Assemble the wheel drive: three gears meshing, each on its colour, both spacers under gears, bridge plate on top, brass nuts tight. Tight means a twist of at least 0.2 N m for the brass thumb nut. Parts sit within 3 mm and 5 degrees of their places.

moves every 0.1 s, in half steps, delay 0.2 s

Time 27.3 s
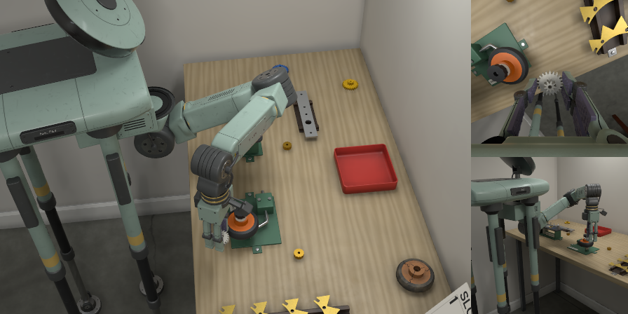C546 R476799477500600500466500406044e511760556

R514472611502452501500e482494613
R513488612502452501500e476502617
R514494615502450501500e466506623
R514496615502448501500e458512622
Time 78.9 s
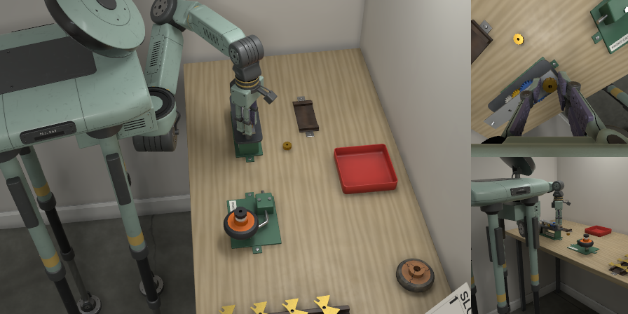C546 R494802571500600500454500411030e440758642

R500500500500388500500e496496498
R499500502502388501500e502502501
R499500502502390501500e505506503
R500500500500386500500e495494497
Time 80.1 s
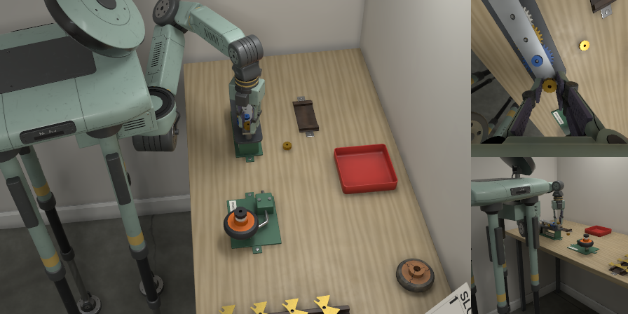C546 R494802572500600500590500457024e441760643

R501500498500614500500e510512502
R501500498500614500500e498496499
R500500500500614500500e502502501
R500500500500614500500e504504500
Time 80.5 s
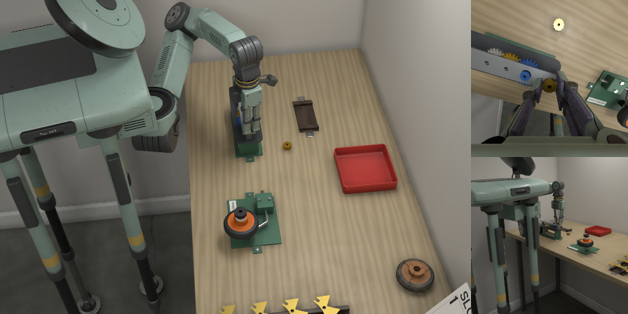C546 R494802571500600500531500405024e448768645

R500500500500612500500e500500500
R500500500500614500500e498496499
R500500500500616500500e503502499
R500500500500614500500e503502499
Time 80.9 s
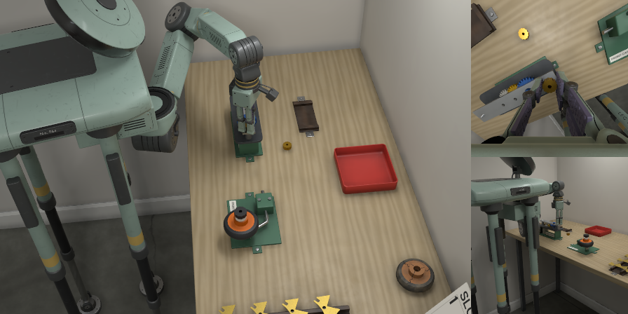C546 R494802571500600500451500413024e448768645

R500500500500612500500e498498499
R499500502500612500500e496496498
R499500502500612500500e495494497
R499500502502614501500e504502500
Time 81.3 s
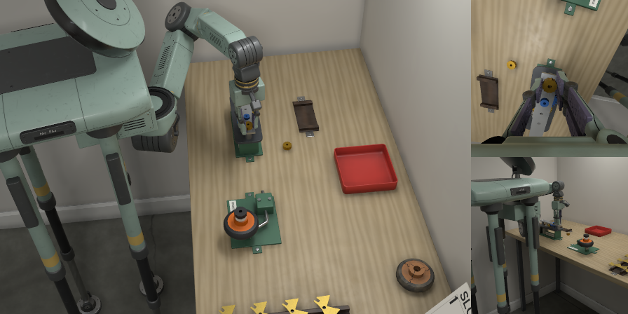C546 R494802571500600500402500478024e449768645

R499500502502612501500e506504501
R499500502500612500500e500500500
R501500503500614500500e494496499
R501500503500612500500e494494499
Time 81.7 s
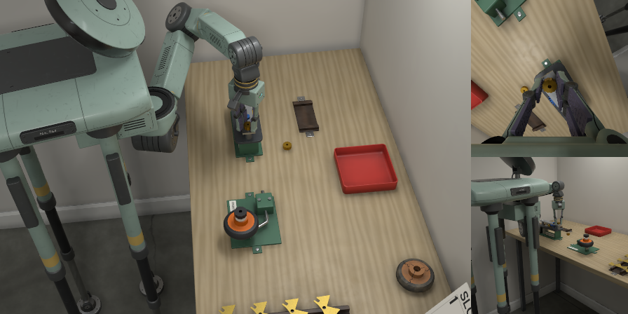C546 R493802571500600500412500548024e449768645

R501500503500614500500e500502500
R501500503500612500500e504506502
R501500503500612500500e502504501
R502500501500614500500e503506504
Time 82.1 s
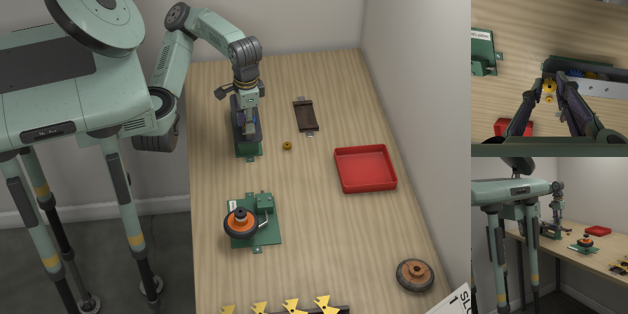C546 R493802571500600500477500597024e448768645

R502500501500610500500e515520505
R502500501500594500500
R502500501500568500500e534538503
R502500501498538499500
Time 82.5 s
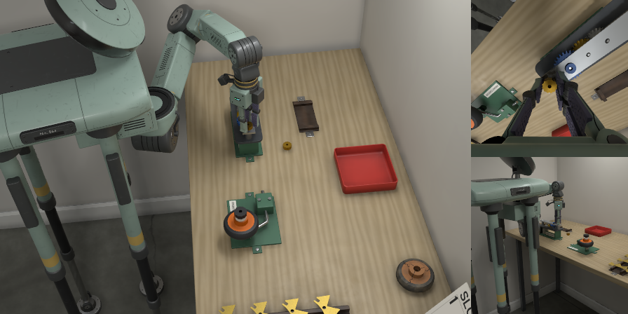C546 R493802572500600500562500579024e450770645

hold
R502500501500502500500
hold
hold
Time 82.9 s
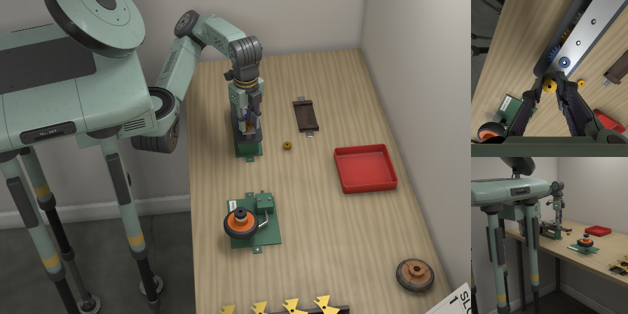C546 R493802572500600500579500562024e454776646

R501500498500476500510
R501500498501450498506
R501500498501422498500e452446495
R500500500500404500500
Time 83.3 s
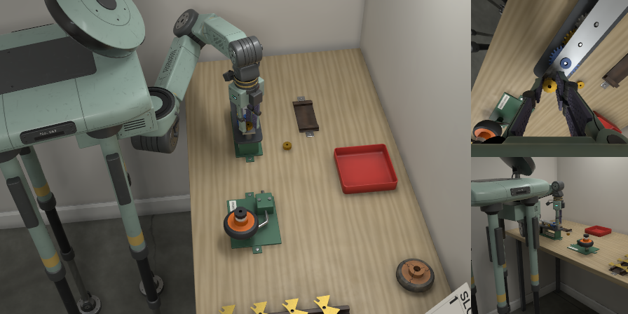C546 R493803571500600500572500570025e454775646

R500500500500396500500e437428483
R501500498498396499500e450444483
R501498498500396500500e472466489
R500500500500394500500e491490496
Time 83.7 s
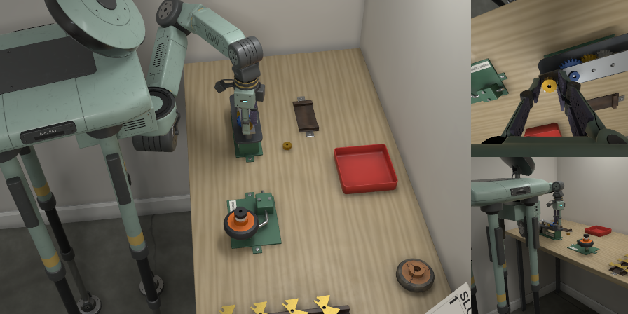C546 R493803571500600501510499599030e443762643

R500500500500396500500e502504501
R500500500500396500500e501504503
R501500498500394500500e502500501
R501500498500394500500e502500501
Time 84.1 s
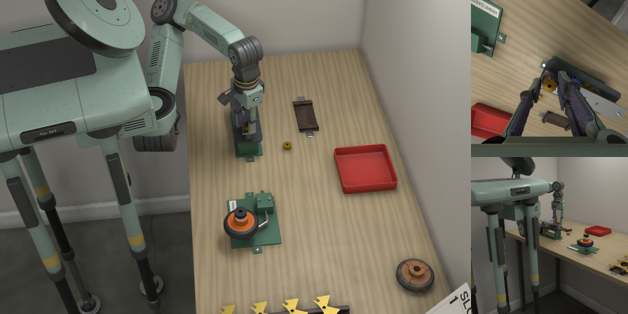C546 R493802571500600500439500579030e440758642

R502500501501394498500e500500500
R502500501501392498500e502502501
R500500500500394500500e505506503
R500500500500396500500e498498499
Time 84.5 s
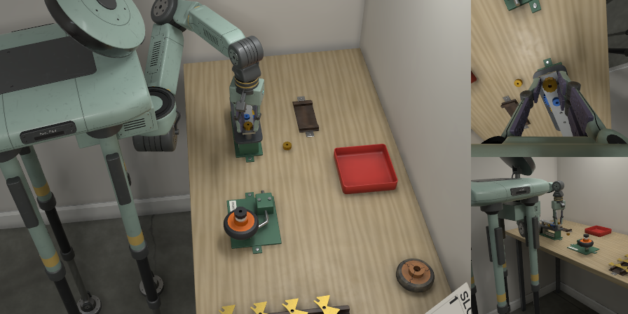C546 R494802571500600500403500523030e440758642

R502500501500396500500e498498499
R502500501500396500500e498498499
R502500501500394500500e497498501
R499500502500394500500e499502502
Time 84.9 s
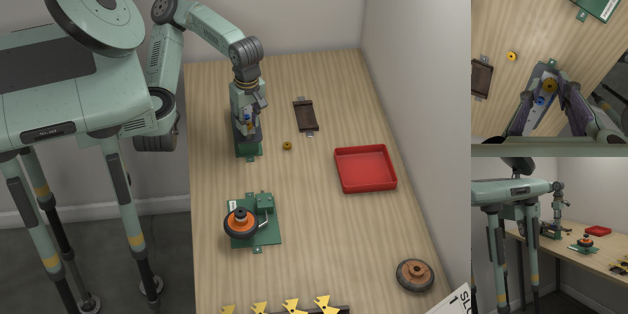C546 R494802571500600500420500440030e440758642

R499500502500394500500e503508504
R500500500500396500500e499502502
R500500500500396500500e502502501
R499500502500394500500e494496499
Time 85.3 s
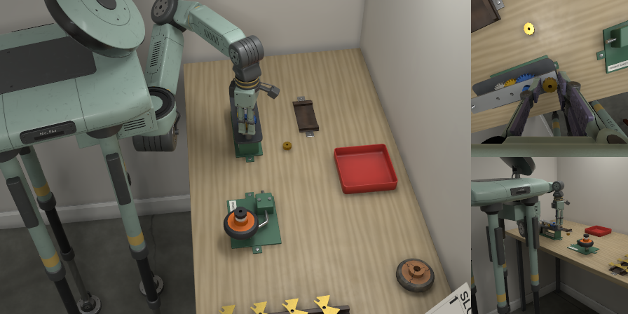C546 R494803571500600500484500401030e440758642

R499500502500396500500e496498500
R499500502500394500500e495496497
R500500500500394500500e498498499
R500500500500396500500e504506502
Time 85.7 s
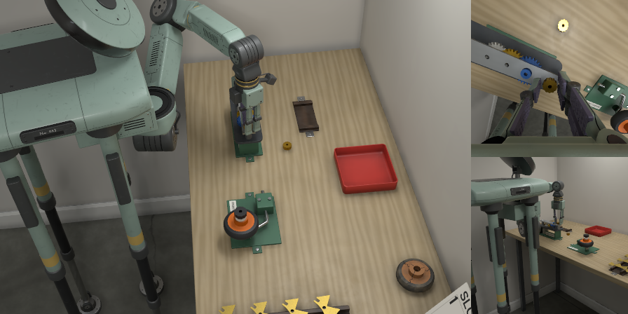C546 R494802572500600500557500418030e439758642

R498500499500414500500e504506502
R498500499500442500484e509512504
R500500500502490501500
R502500501500536500500e534538512
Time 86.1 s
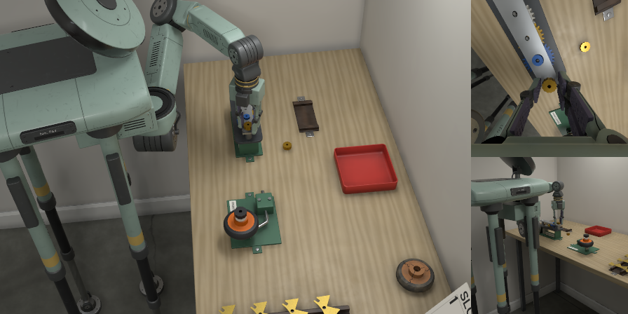C546 R494802572500600500594500467030e439758642

R502500501500576500500
R502500501500602500500e539544512
R503500499500612500500e515516505
R503500499500614500500e500498500
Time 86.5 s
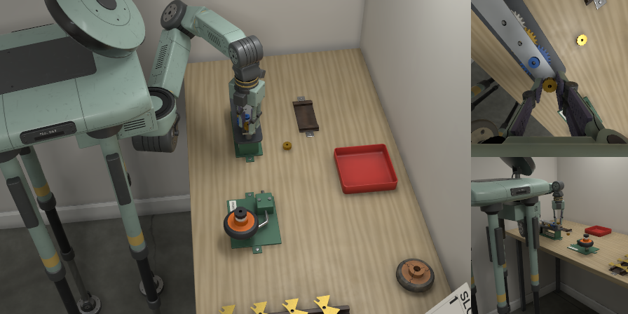C546 R494802572500600500582500442024e446766644

R503500499500612500500e504502500
R503500499500614500500e502502501
R501500498500614500500e498496499
R501500498500612500500e496494500
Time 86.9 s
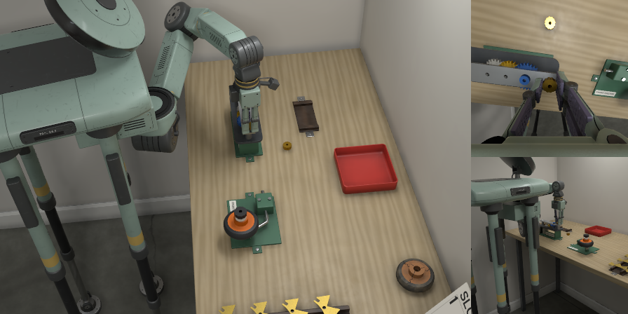C546 R494802571500600500512500401024e448768645

R500500500500612500500e504504502
R500500500500612500500e504506502
R500500500500614500500e500500500
R500500500500612500500e502502501
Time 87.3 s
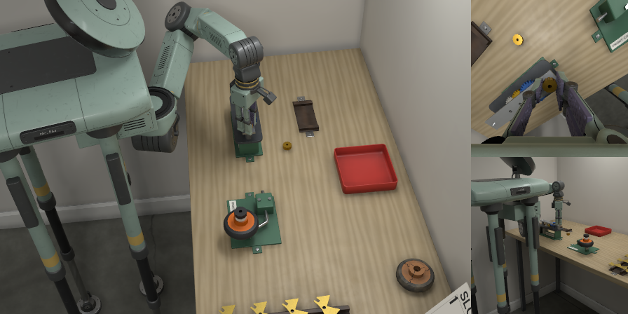C546 R494802571500600500435500424024e448768645

R500500500500614500500e504504502
R500500500500612500500e500502500
R500500500500612500500e496496498
R500500500500616500500e494494499
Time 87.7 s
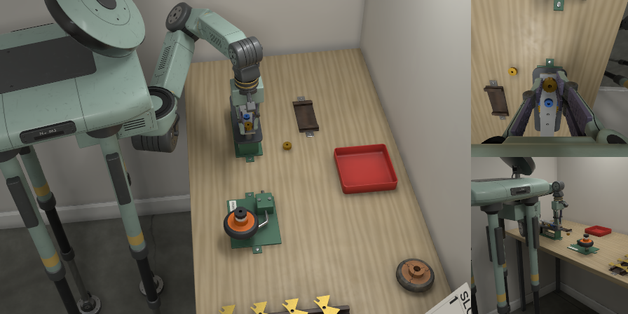C546 R494803571500600500401500487024e449768645

R499500502500612500500e496498500
R499500502500614500500e502504501
R499500502500612500500e500502500
R499500502500614500500e499498497
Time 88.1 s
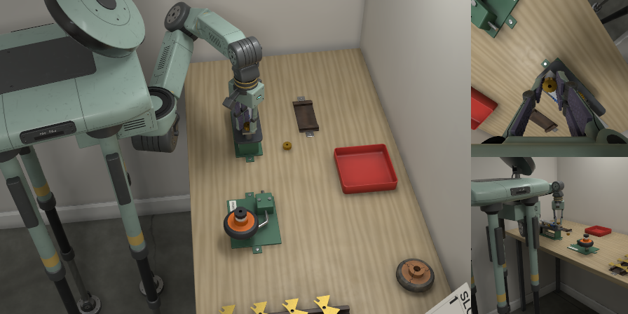C546 R493803571500600500430500571024e448768645

R501500503500614500500e495494497
R501500503500614500500e494494499
R501500503500612500500e511512501
R501500503500612500500
